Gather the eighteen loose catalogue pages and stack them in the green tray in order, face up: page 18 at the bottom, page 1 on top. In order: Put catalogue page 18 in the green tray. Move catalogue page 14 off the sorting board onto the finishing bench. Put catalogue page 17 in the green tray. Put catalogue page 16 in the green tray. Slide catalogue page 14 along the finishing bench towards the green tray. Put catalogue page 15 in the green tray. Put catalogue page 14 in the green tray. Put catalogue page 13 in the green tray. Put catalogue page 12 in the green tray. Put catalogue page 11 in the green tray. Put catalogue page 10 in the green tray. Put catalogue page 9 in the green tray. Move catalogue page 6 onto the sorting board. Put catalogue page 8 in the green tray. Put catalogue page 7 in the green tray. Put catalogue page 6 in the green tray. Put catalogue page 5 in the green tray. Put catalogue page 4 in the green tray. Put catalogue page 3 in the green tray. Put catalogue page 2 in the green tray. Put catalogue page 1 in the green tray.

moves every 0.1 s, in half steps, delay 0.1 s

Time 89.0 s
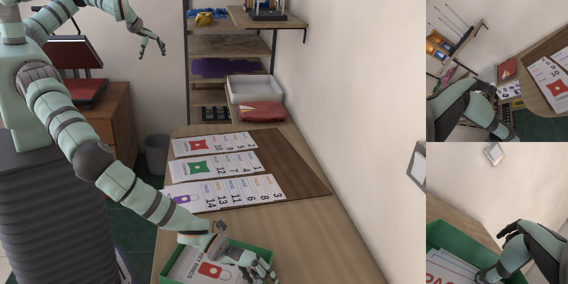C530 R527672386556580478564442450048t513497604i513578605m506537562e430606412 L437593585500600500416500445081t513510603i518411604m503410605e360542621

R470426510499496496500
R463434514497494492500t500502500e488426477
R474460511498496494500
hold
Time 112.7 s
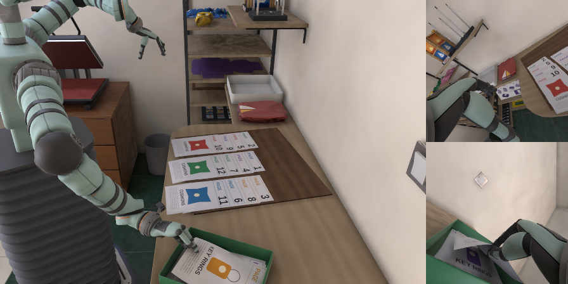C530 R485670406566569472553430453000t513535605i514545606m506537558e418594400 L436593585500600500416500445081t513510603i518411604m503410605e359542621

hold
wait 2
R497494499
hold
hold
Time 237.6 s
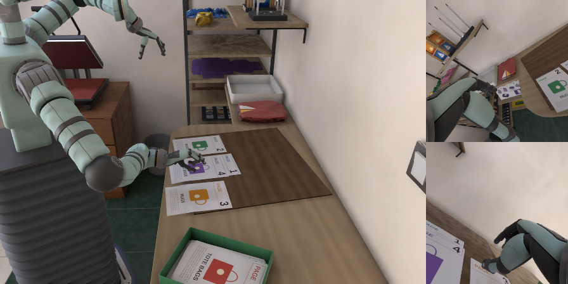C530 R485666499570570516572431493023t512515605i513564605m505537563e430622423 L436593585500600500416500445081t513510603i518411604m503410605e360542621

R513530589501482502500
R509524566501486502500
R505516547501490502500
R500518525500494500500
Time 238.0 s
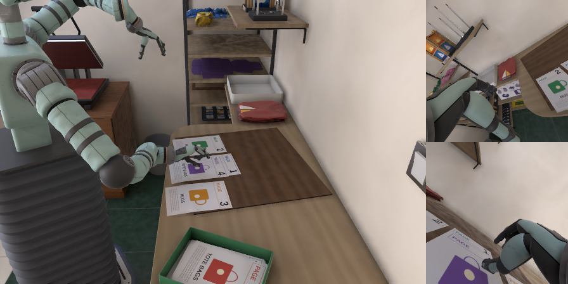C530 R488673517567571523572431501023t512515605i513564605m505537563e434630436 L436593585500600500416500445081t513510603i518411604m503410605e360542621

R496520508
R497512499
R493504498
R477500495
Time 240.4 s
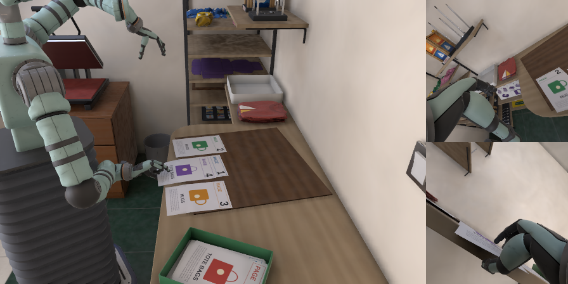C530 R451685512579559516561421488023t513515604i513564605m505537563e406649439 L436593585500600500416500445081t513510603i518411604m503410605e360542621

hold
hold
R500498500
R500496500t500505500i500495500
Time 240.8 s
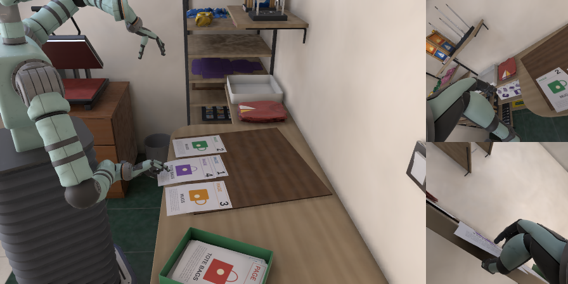C530 R451685512579559516561421488023t513515604i513564605m505537563e407649439 L436593585500600500416500445081t513510603i518411604m503410605e360542621

R502490499
R500484500t500505500i500495500
R497476499t500504500i500494500
R495472497t500504500i500494500
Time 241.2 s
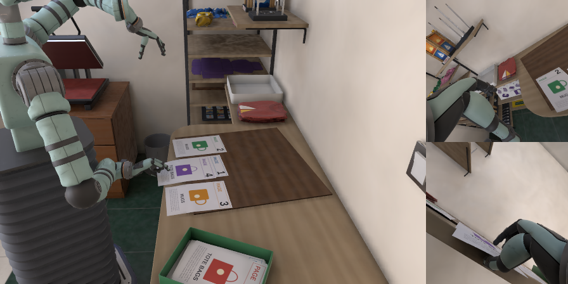C530 R451682512579559516561422488015t513520604i513559605m505537563e407649438 L436593585500600500416500445081t513510603i518411604m503410605e360542621

R496472499t500504500i500494500
R496474499t500504500i501494500
R496478499t500504500i501494500
R497484499t500504500i501494500
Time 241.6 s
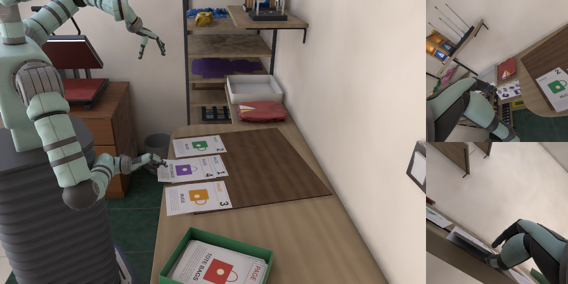C530 R451677511579559516561422488007t513524605i513551606m505537563e406648436 L436593585500600500416500445081t513510603i518411604m503410605e360542621

R497488499t500505500i501494500
R496488499t500505500i501494500
R496490499t500505500i501494499
R497490499t500505500i501494498
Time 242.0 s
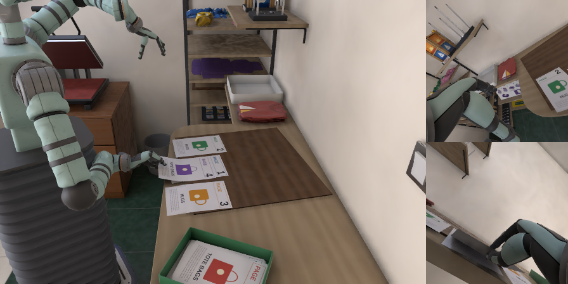C530 R450675511579559516561422488000t513529605i514545606m505537563e406648435 L436593585500600500416500445081t513510603i518411604m503410605e360542621

R498488501t499505500i500495498
R501476502501500497500t499506500
R507456502502500493500t500506498i501495498m500500499e511494496
R518436503501500489500t500508498i501494498m500500498e520490496
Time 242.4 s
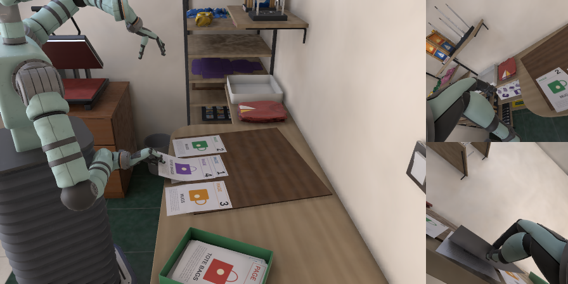C530 R451671511580558516560421488000t512530606i514541605m505537563e406648435 L436593585500600500416500445081t513510603i518411604m503410605e360542621

R530418507502500487500t501509497m500500497e525488498
R543410509503500484500m500500497e534486501
R552410510503500482500e544482506
R562416509503500484500e553476508
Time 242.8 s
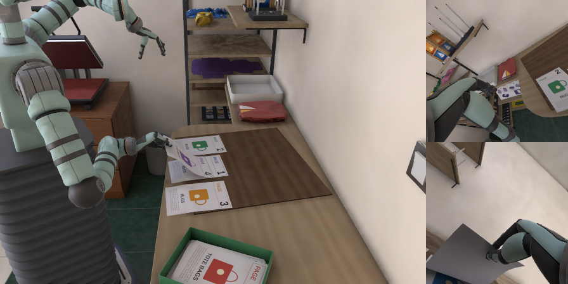C530 R459653513585549517552415487000t513530606i514541605m505537559e411645434 L436593585500600500416500445081t513510603i518411604m503410605e360542621

R570422508503500489500m500500499e561468507
R575428498501500491500e565456498
R580432480502500493500
R570436450503502495500
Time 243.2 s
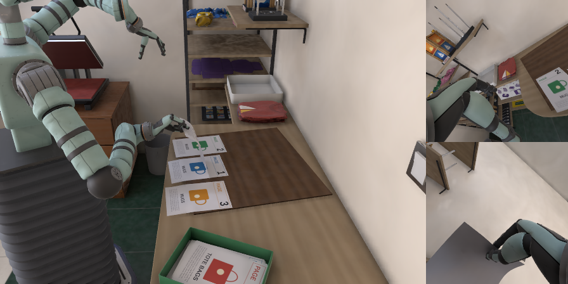C530 R476636514589542518545412485000t513530606i514541605m505537558e425638435 L436593585500600500416500445081t513510603i518411604m503410605e360542621

R549440414501506497500
R533448390499510498500
R528458381497514499500e495402422
R527466379500518500500e490398432
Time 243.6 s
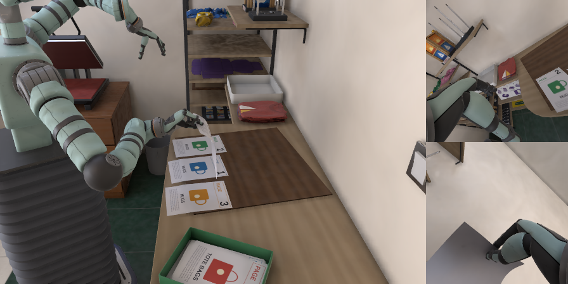C530 R487624494590541514543411483000t513530606i514541605m505537558e430620420 L436593585500600500416500445081t513510603i518411604m503410605e359542621

R527472379500522500500e487396443
R527478377500522500500
R527484377500522500500
R526488375500524500500
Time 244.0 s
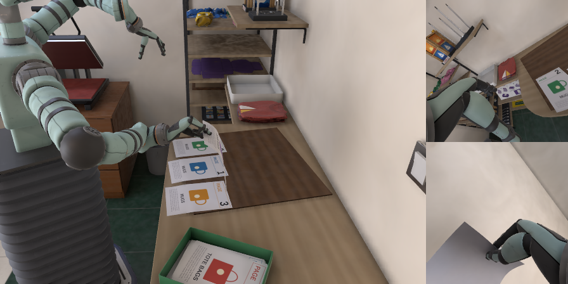C530 R494619466591541501540411477000t513530606i514541605m505537558e428595407 L436593585500600500416500445081t513510603i518411604m503410605e359542621

R525494374501524502500
R523498372501526504500
R523498372503530508500
R523498372501530510500
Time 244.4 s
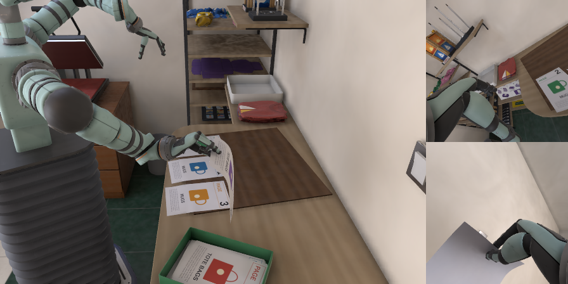C530 R500619438589543486538412470000t513530606i514541605m505537558e425572405 L436593585500600500416500445081t513510603i518411604m503410605e359542621

R523498372501526510500
R522498377501522510500
R522500381500514506500
R522506396501508502500
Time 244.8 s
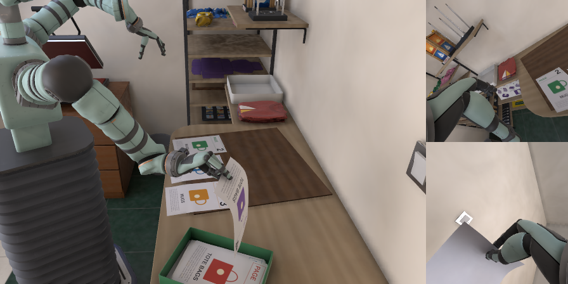C530 R507619411582549472538415462000t513530606i514541605m505537558e426557410 L436593585500600500416500445081t513510603i518411604m503410605e359542621

R526516413
R520516441
R506508473
hold
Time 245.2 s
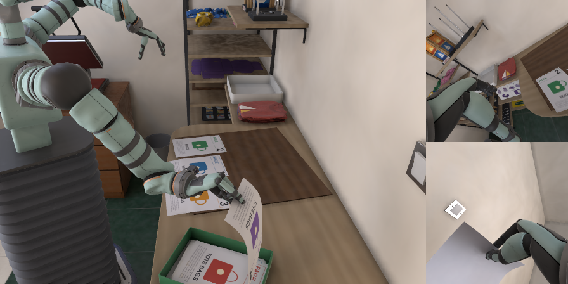C530 R512622395582550471537416461000t513530606i514541605m505537558e425560408 L436593585500600500416500445081t513510603i518411604m503410605e359542621

hold
hold
hold
hold
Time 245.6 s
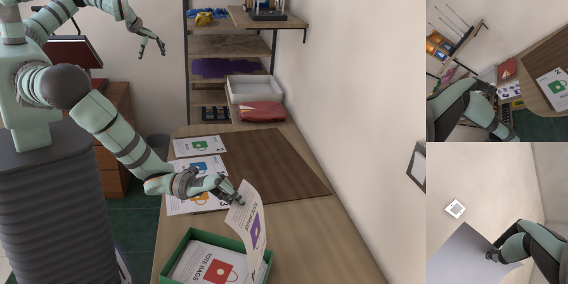C530 R512622395581550470537416461000t513530606i514541605m505537558e425561408 L436593585500600500416500445081t513510603i518411604m503410605e359542621

hold
R496498499
hold
hold
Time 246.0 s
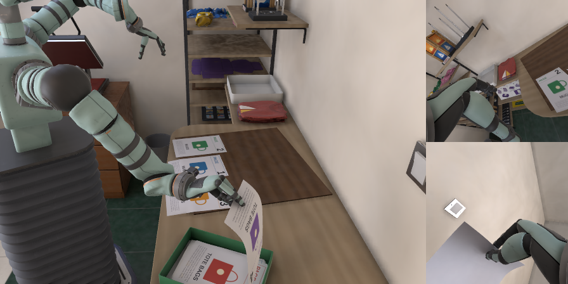C530 R512622394581550470538416461000t513530606i514541605m505537558e425561408 L436593585500600500416500445081t513510603i518411604m503410605e359542621

hold
hold
hold
hold
hold
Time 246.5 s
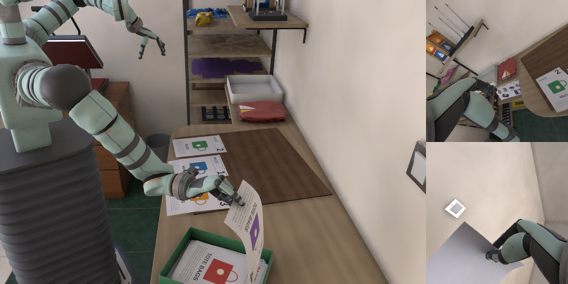C530 R512622395581550470538416461000t513530606i514541605m505537558e425561408 L436593585500600500416500445081t513510603i518411604m503410605e359542621

hold
R478506499
R463522497
R474550498
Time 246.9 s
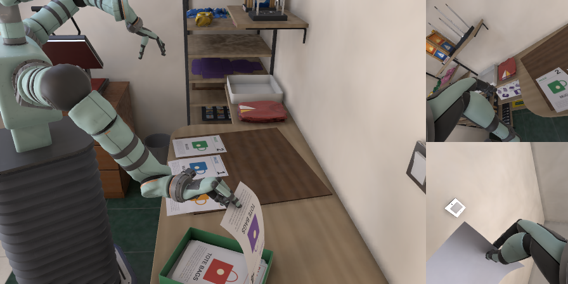C530 R509624394581550470538416461000t513530606i514541605m505537558e425561408 L436593585500600500416500445081t513510603i518411604m503410605e359542621

R482576502
R461568517500502500500
R435546532500504500500
R424540538500504500500
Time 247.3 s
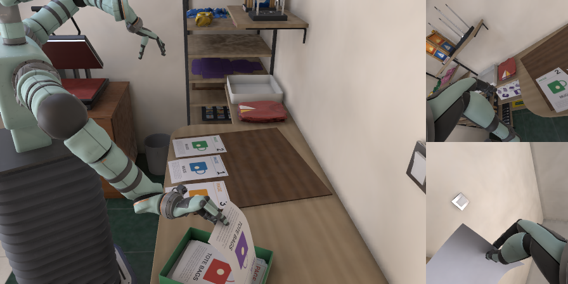C530 R502638396581550469537416461000t513530606i514541605m505537558e423574403 L436593584500600500416500445081t513510603i518411604m503410605e359542621

R426544537501504502500
R437556532503504508500
R451568523505504515500
R473578513509504520500
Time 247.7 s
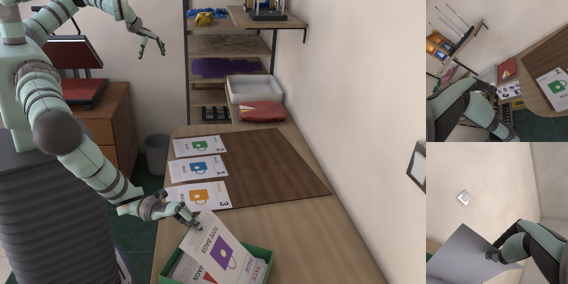C530 R487651404578554467539418458000t513530606i514541605m505537558e420582400 L436593585500600500416500445081t513510603i518411604m503410605e359542621

R489580506512502523500
R499566503511502522500
R503546501508500516500
R501520502
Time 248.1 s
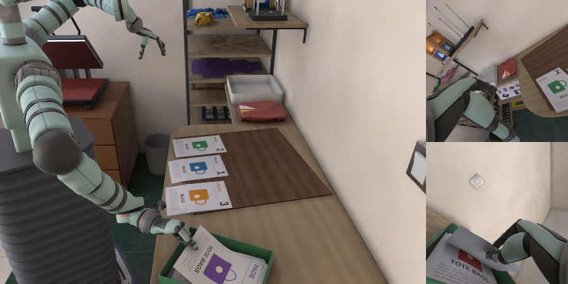C530 R486669405567569471552429452000t513530606i514541605m505537558e417594400 L436593585500600500416500445081t513510603i518411604m503410605e359542621

R498502501501500502500
hold
hold
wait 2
R498494501
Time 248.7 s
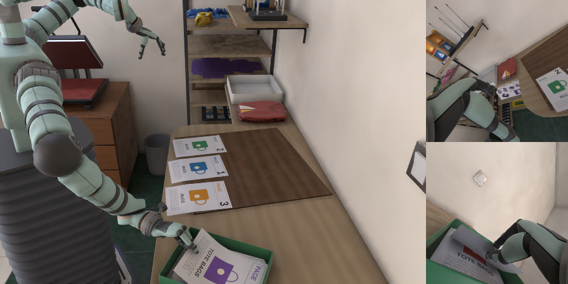C530 R486670405566569471552430451000t513530606i514541605m505537558e417595400 L436593585500600500416500445081t513510603i518411604m503410605e359542621

hold
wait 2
R498494501t500506498i501496499
Rt500498499i499507501m500500502
R496492501t500488499i498520502m500500503
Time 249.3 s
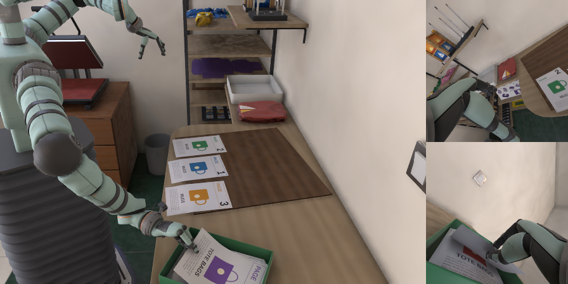C530 R486669405566569471552430451000t513530606i514541605m505537558e417594400 L436593585500600500416500445081t513510603i518411604m503410605e359542621

R491490503t500485499i498522500m500500504
R465484514i499519499
R439478531i500509498
R441476551
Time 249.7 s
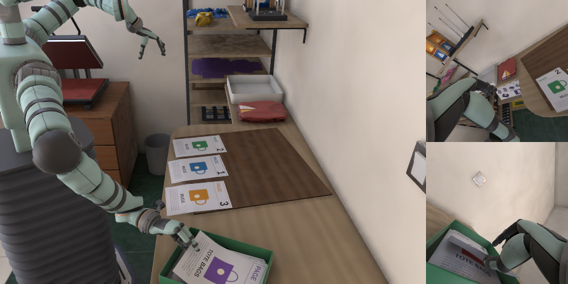C530 R481667407566569471552430451020t513516604i513561606m506537562e417591399 L436593585500600500416500445081t513510603i518411604m503410605e359542621

R459478568500498500500i500501500e506508504
R489484573498488494500
R516492573496478489500
R526496578496472487500
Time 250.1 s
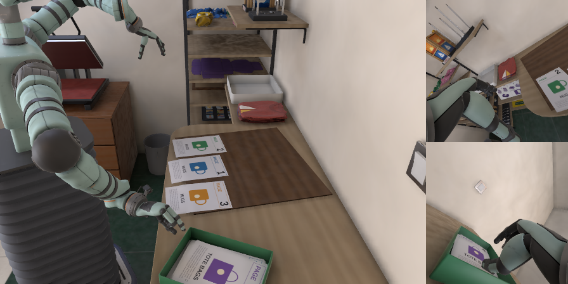C530 R475663422569567474553428455023t513515604i513563606m505537562e417595400 L436593585500600500416500445081t513510603i518411604m503410605e360542621

R528496585496468489500
R529494587499464490500
R530494589499464492500
R530502589501464496500
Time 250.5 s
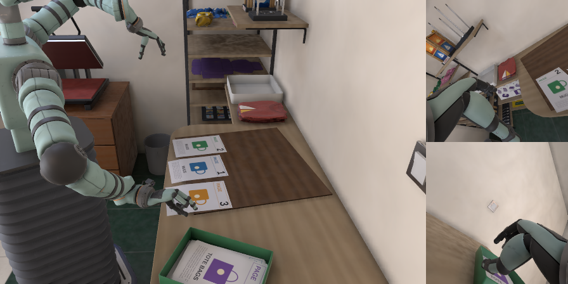C530 R481663438578562488556423468023t513514604i513563606m505537563e418602402 L436593585500600500416500445081t513510603i518411604m503410605e360542621

R531510589500464500500
R536520589499464504500
R535532587500466506500
R532530582499468511500
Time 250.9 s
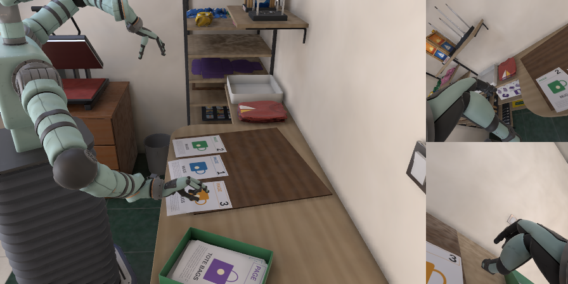C530 R489666459579561509562423484023t513514604i513563606m505537563e422608407 L436593585500600500416500445081t513510603i518411604m503410605e360542621

R526524572498470513500
R521516556496476514500
R513512540496484514500
R505514522499492509500
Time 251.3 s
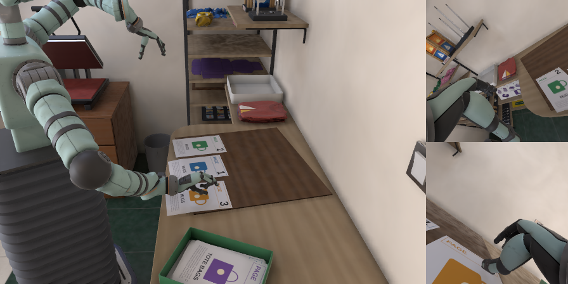C530 R496673476569569524571429500023t513514604i513563606m505537563e428612413 L436593585500600500416500445081t513510603i518411604m503410605e359542621

R500518506
R498512501
R493504498
R478500497e499494496
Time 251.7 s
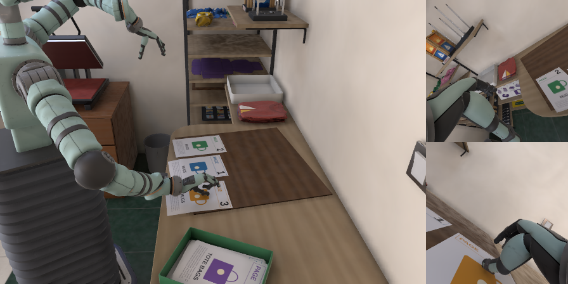C530 R496676478566570525572431502022t513516604i513563606m505537563e428614414 L436593585500600500416500445081t513510603i518411604m503410605e359542621

R462498494
R446496489
R438494485
R456482489t499496501
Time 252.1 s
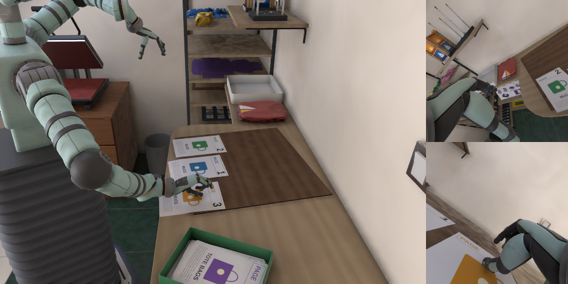C530 R489677476566571525573431502021t513517604i513563606m505537563e426613412 L436593585500600500416500445081t513510603i518411604m503410605e360542621

R473470496t500498501
R449476494500506494500
R414490488503514489500t500501500
R397496488504516486500
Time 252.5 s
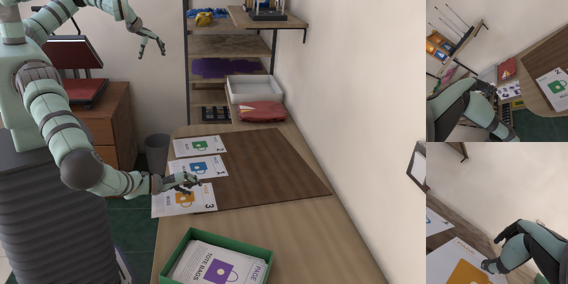C530 R479673474568570524571430501024t513514605i513563606m505537563e423610408 L436593585500600500416500445081t513510603i518411604m503410605e360542621

R394498487504516486500
R396498486504518486500
R401502487504516486500
R418522487503510491500
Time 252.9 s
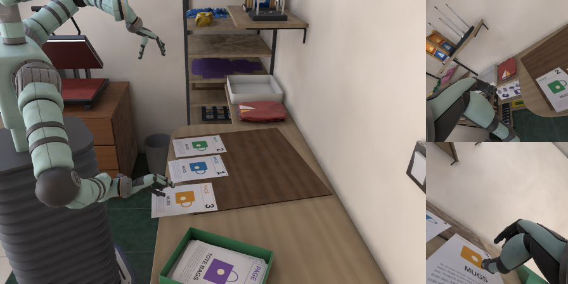C530 R457672470577562516564424490023t513515605i513563606m505537563e407621405 L436593585500600500416500445081t513510603i518411604m503410605e360542621

R444544489
R478552497e487530517
R505550503e510526524
R532530508
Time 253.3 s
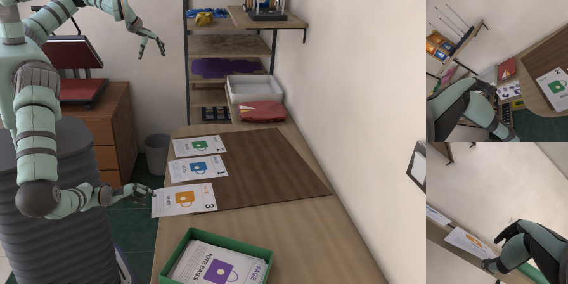C530 R445680468580559514560421486023t513515605i513563606m505537563e396629407 L436593585500600500416500445081t513510603i518411604m503410605e360542621

R548508511
R532498508
R509494503
hold
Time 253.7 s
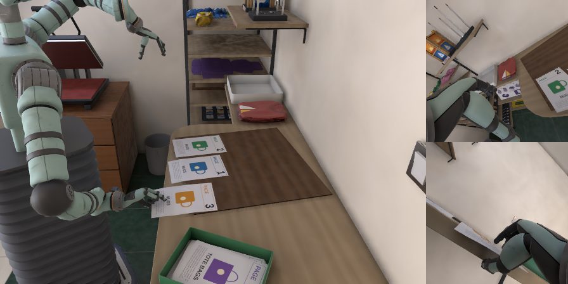C530 R453685470580559514560421486023t513515605i513563606m505537563e402631410 L436593585500600500416500445081t513510603i518411604m503410605e360542621

hold
R496492501500502500500t500504500i500496500
R497488503500504500500t500506500i500494500
R495480504i500494500
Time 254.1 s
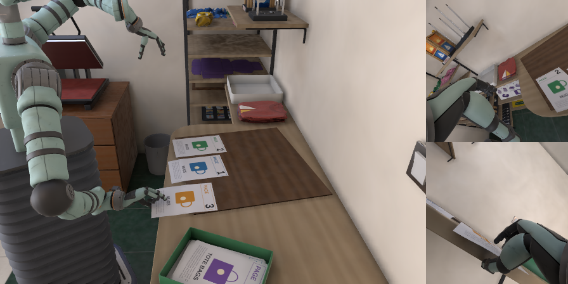C530 R453684470580559513560421486022t513515605i513563606m505537563e402631410 L436593585500600500416500445081t513510603i518411604m503410605e360542621

R494472502t500506500i500494500
R496470499t500506500i500494500
R495472497t500505500i500494500
R496478499t500505500i500494500
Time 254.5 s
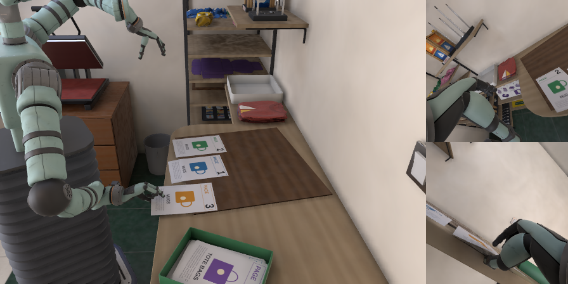C530 R452679470580559512560422485010t513523605i513554606m506537563e401628408 L436593585500600500416500445081t513510603i518411604m503410605e360542621

R496482501t500506500i501494500
R496484501t500506500i501493500
R496486499t500506500i501493500
R496488499t500506500i501493499
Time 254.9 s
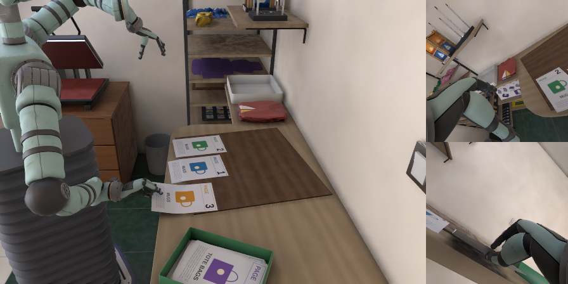C530 R452676470580559512560422485001t513529605i514548606m506537563e401627407 L436593585500600500416500445081t513510603i518411604m503410605e360542621

R496490499t500506499i501493498
R496488499t500507499i501494498
R498482501t500508499
R503468503501500496500t500506498m500500499
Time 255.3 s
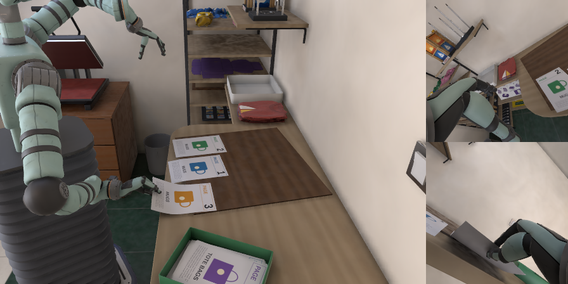C530 R452673470580559512560422485000t513533605i514544606m506537563e401626406 L436593585500600500416500445081t513510603i518411604m503410605e360542621

R511450503501500491500m500500498
R522428503500500487500t501506498i501493498m500500497
R532414506501500485500e526470489
R542412507503500484500m500500498e538466494
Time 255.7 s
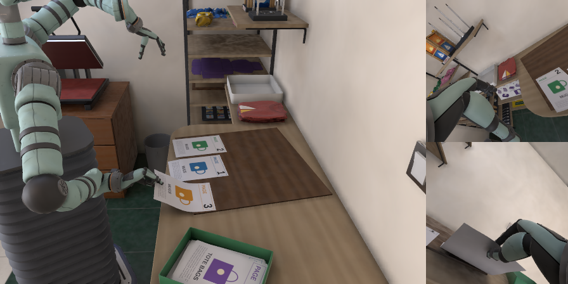C530 R455663471583555512556418485000t513533605i514544606m506537561e402623404 L436593585500600500416500445081t513510603i518411604m503410605e360542621

R553416508503500484500
R561422507502500487500m500500499
R567426505501500489500
R573430493501500491500
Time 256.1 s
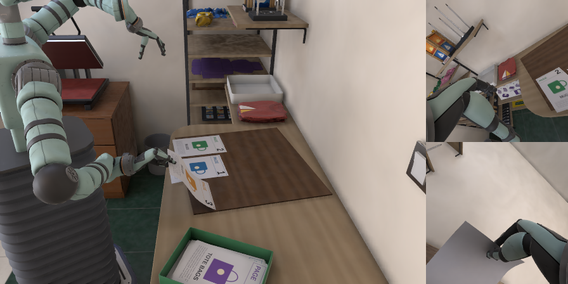C530 R467645472588545513547413483000t513532606i514543606m506537559e411614403 L436593585500600500416500445081t513510603i518411604m503410605e360542621

R577434477502502493500
R570436450501504496500
R556436422499508498500
R544442403497516499500
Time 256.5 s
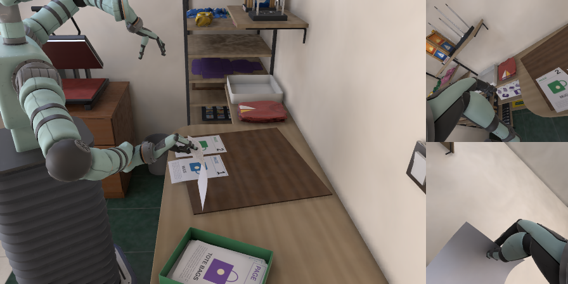C530 R484631466590541513543411482000t513532606i514543606m506537559e421596402 L436593585500600500416500445081t513510603i518411604m503410605e360542621

R535450396497522499500
R533460390500524500500
R534472387500528500500
R533482390501530502500
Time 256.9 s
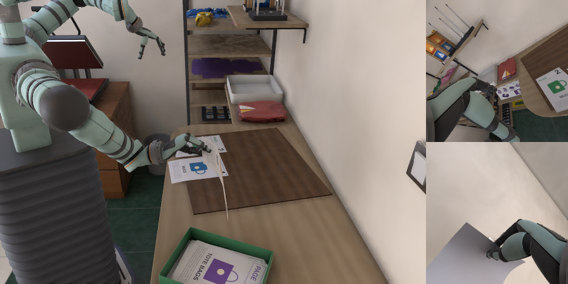C530 R494620444591541501540411477000t513532606i514543606m506537559e425567406 L436593585500600500416500445081t513510603i518411604m503410605e359542621

R533492390502532506500
R531496395503534509500
R528498400502532512500
R529500402501524510500
